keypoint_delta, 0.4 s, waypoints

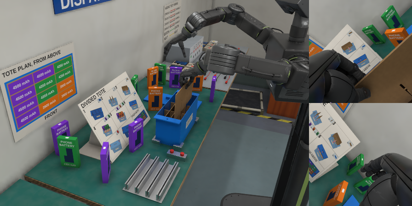R 116 475 1433, 0 100 0, -99 0 15, 81, tips 13 -10 103, 18 89 104, 3 90 105, -11 90 102, -24 88 86. L 157 576 1262, -13 99 5, 89 13 -44, 0, tips 13 -34 104, 20 -44 104, 5 -43 106, -8 -35 48, -17 -32 46. Base. Camera 839, 1 47 88, 100 -2 0

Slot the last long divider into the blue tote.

R500500500500500500500500500 L500562499t504471483i497513493m498517490r500500500l500500500 B500500500
